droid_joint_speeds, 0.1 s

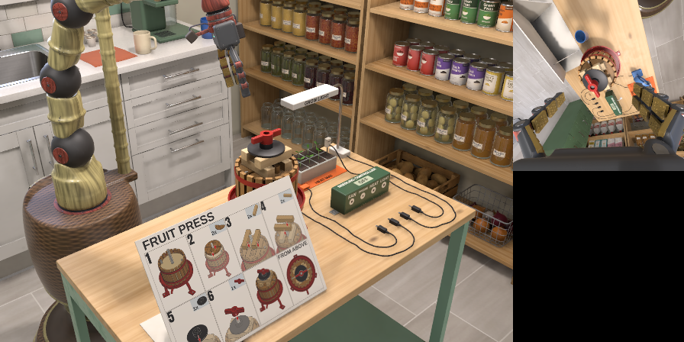R joints -28 1 10 71 0 82 -35, 535 267 424, 24 12 -96, -87 46 -16, 132. Torso joints 13. Base. Camera 1558 -581 948, -65 57 -50, 66 75 -1

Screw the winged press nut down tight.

done
